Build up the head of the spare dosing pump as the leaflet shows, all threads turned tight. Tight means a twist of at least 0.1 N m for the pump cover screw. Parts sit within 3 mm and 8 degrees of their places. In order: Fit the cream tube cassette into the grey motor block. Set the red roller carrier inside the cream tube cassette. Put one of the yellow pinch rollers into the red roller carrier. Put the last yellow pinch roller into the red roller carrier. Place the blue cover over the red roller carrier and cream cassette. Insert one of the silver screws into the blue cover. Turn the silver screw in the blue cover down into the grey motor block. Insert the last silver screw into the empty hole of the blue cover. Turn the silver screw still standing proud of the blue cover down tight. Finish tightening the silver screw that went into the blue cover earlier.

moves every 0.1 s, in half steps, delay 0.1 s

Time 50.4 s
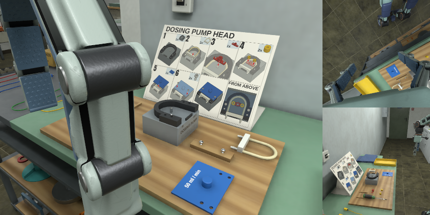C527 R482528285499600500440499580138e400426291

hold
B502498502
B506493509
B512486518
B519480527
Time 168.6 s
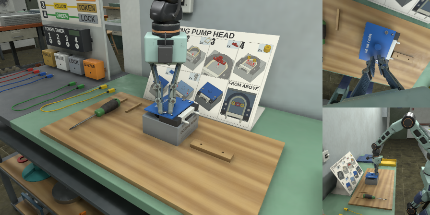C527 R501571388500600500600500501015e445444350

R495498496500382500500
R494500495500380500500
R497500495500380500500
R498500493500382500500
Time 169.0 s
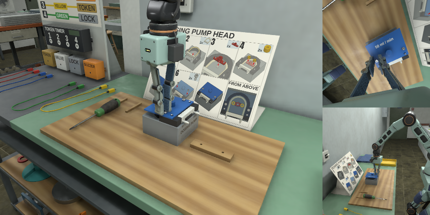C527 R500571387500600500564500577015e451442344

R498502493500382500500
R499504492500380500500
R501502493500398500485
R501502498500482500500
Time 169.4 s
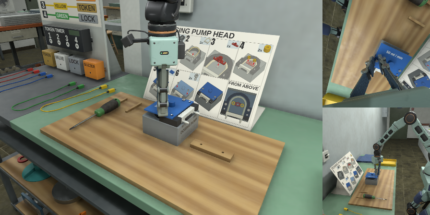C527 R499571386500600500479500598015e456441338

R499502504500570500500
R498502509500612500500
R501502508500618500500
R503502508502616501500
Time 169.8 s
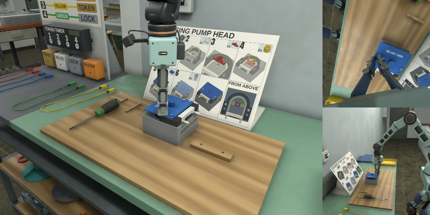C527 R499571386500600500508500600009e454441340

R503502508502618501500e482508524
R505502507500618500500e482508524
R506502505500618500500
R507502504501618498500
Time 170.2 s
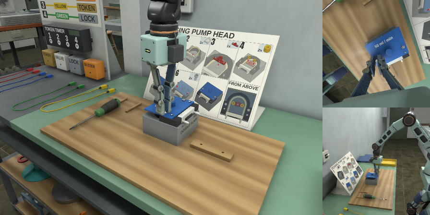C527 R500571387500600500583501556009e449443345

R506502502501600498510
R502500501501520498506
R494498500500432500500
R494498498498390499500
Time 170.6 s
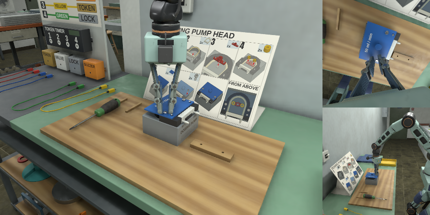C527 R501571388500600500600500502015e446444349

R494498498500380497500
R494500495500380500500
R495500493500382500500
R498500493500382500500
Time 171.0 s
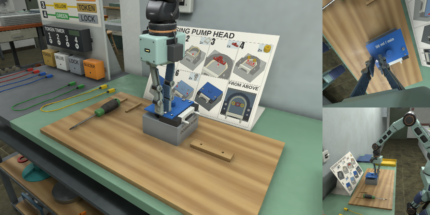C527 R500571387500600500563500577015e450442344

R498502493500382500500
R499504492498384499500
R501502493498400499485
R501502498499480502500
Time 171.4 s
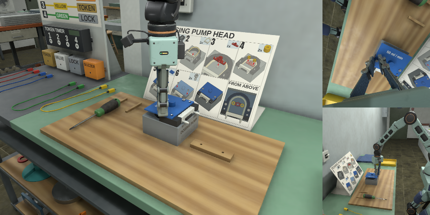C527 R499571386501600500480500598015e455440338

R499502504500568503500
R499502507502612501500
R501502508500620500500
R502502510500618500500e479506527
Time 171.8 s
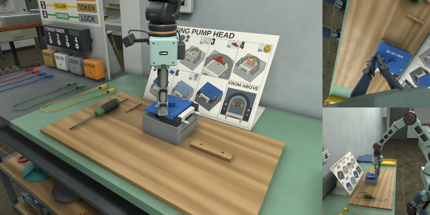C527 R499571386500600500507500600009e454441340

R503502508500618500500
R505502507503618500500
R506502505503620500500
R507502504500618500500
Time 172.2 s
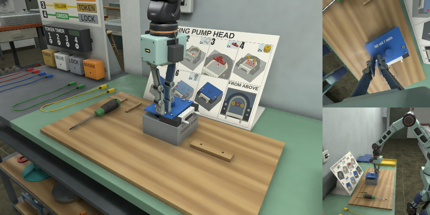C527 R500571387500600500582500557009e449442345

R506502502500602500510
R502500501500520500506
R496498499498432499500
R494498498500390497500
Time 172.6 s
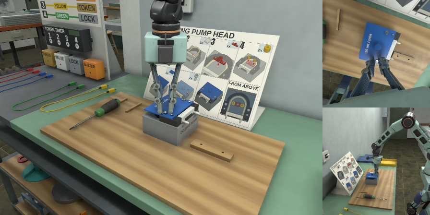C527 R501571388499600500600501502015e446444350

R491498498501384498500
R494500495500384500500
R497500495500384500500
R498500493500384500500
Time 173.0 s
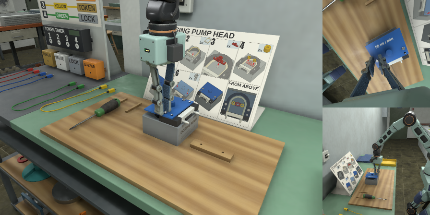C527 R500571387500600500565500576015e450442344

R498502493498384499500
R501504493498384499500
R501502493499394502500
R500502494499432502500e523502480
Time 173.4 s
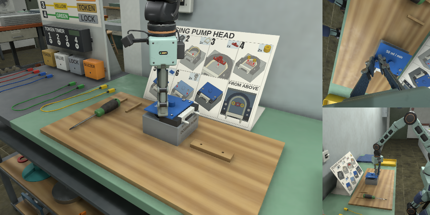C527 R499571386501600500483500599015e455441338

R500502497500476500500
hold
hold
R500502503500550500485
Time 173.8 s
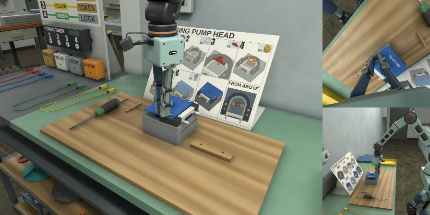C527 R499571385500600500454500589015e458441335

R498502506500598500500
R499502510500618500500
R501502508502616501500
R503502508502616501500
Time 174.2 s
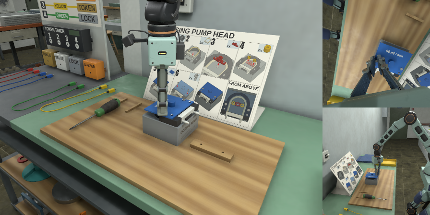C527 R499571386500600500510500599010e454441340

R505502507500616500500
R506502505500618500500
R506502505500614500500
R507502504500616500500
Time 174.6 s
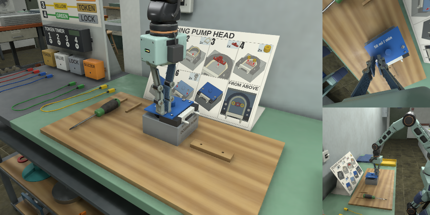C527 R500571387500600500583500556009e449443346

R507502501501600498510
R500500500501516498506
R494498500498430499500
R494498498498390499500
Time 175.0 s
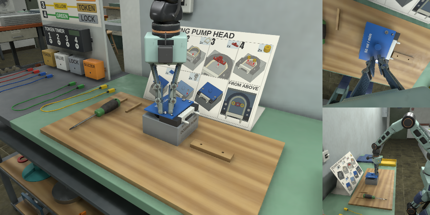C527 R501571388500600500600500502015e445444350

R495498496500382500500
R494500495500380500500e529490464
R494500495500382500500
R498500493500382500500
